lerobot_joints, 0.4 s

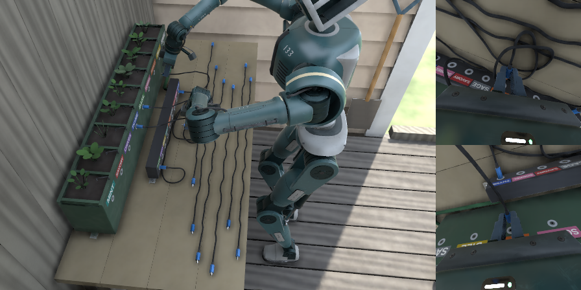R joints 96 35 -112 85 -99 61 -127, 582 -190 955, 30 0 -95, -2 100 -1, 12. L joints 84 19 -115 99 -122 53 -81, 467 13 862, 32 -18 -93, -6 98 -21, 12. Torso joints 451. Base. Camera 214 1028 1961, 8 -64 -76, -99 -12 -1
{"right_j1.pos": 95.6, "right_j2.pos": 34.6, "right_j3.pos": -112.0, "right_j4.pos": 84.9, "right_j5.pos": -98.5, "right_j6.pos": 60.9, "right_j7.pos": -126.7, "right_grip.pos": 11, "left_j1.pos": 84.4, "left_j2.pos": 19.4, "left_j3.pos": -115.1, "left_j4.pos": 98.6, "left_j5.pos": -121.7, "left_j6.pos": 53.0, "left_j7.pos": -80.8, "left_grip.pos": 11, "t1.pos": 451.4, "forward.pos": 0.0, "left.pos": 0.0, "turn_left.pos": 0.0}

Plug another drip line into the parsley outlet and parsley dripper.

{"right_j1.pos": 95.5, "right_j2.pos": 34.4, "right_j3.pos": -112.1, "right_j4.pos": 84.8, "right_j5.pos": -98.8, "right_j6.pos": 60.9, "right_j7.pos": -126.5, "right_grip.pos": 0, "left_j1.pos": 83.3, "left_j2.pos": 18.2, "left_j3.pos": -115.2, "left_j4.pos": 93.2, "left_j5.pos": -119.9, "left_j6.pos": 49.4, "left_j7.pos": -86.3, "left_grip.pos": 0, "t1.pos": 451.4, "forward.pos": 0.0, "left.pos": 0.0, "turn_left.pos": 0.0}
